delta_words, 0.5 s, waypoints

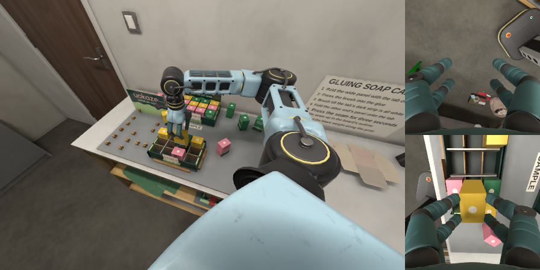R -93 428 377, -3 100 -2, 31 2 95, 34, tips 19 -25 131, 19 25 131, -19 25 131, -19 -25 131. L -523 375 -114, 1 100 1, 100 -1 10, 58, tips 18 37 131, 19 -37 131, -19 -37 131, -19 37 131. Base. Head -46 50. Camera 614, 0 77 64, 100 0 0

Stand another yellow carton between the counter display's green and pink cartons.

R right 8 down 32 away 6 tipnear 3 tipleft 6 close 15t500510498i500483495m500482494r500516495 L right 0 open 1t500500500i500500500m500499500r500500500 B500500500 E500500
